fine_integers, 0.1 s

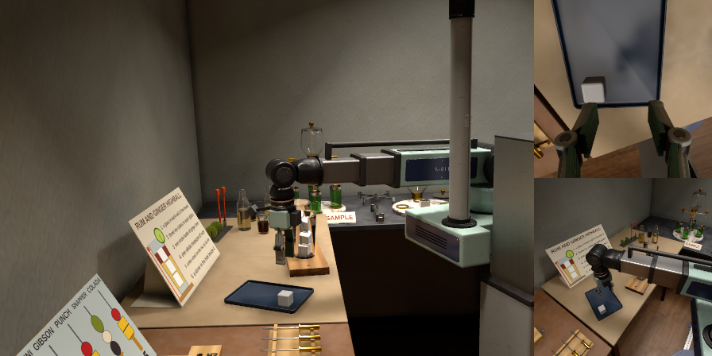R 82 619 122, 0 0 -100, 74 -67 1, 49. Base. Camera -1237 1023 614, 95 -26 -20, -28 -96 -6
8205,61867,12243,28661,12737,44,4887,0,0,0

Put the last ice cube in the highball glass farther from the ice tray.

4418,63500,9576,28708,12792,48,4886,-19,13,0
